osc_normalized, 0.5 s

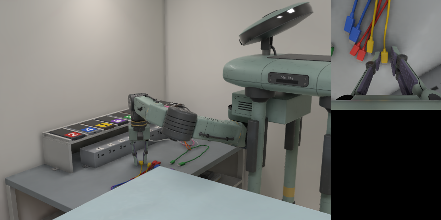R 588 208 19, 0 0 -100, 64 77 -1, 23. Base. Camera -461 1153 570, 67 -70 -23, -73 -69 -2

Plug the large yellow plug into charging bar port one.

[-0.028, 0.013, 0.005, 0.011, -0.008, -0.013, 0.99, 0.000, 0.000, 0.000]
